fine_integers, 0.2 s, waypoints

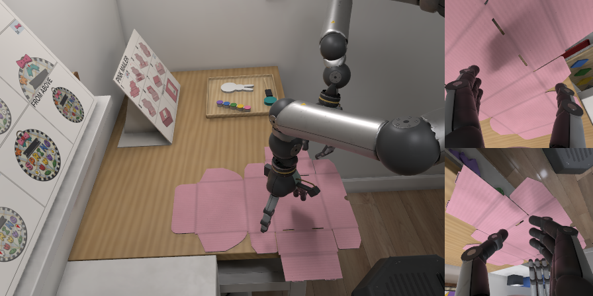R 454 -147 77, 25 23 -94, -76 64 -5, 36, tips 0 -28 145, 23 26 146, 0 26 146, -23 26 146. L 582 84 63, 1 -7 -100, 65 75 -5, 126, tips 0 75 145, 23 -74 147, 0 -74 147, -23 -74 147. Base. Camera 700 901 890, 2 -80 -60, -100 1 -6
45383,-14669,7733,-11929,25412,1443,3630,0,-2834,14511,2303,2567,14624,0,2566,14624,-2303,2565,14624,58228,8424,6299,10821,29066,-1020,12610,0,7520,14478,2303,-7407,14654,0,-7407,14654,-2303,-7407,14654,0,0,0

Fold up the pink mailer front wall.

42411,-11934,7834,-15044,23905,-412,3668,0,-2835,14524,2303,2595,14631,0,2595,14631,-2303,2595,14631,57843,6879,5811,13213,28433,-166,12610,0,7529,14524,2303,-7409,14653,0,-7409,14653,-2303,-7409,14653,8,-7,-1
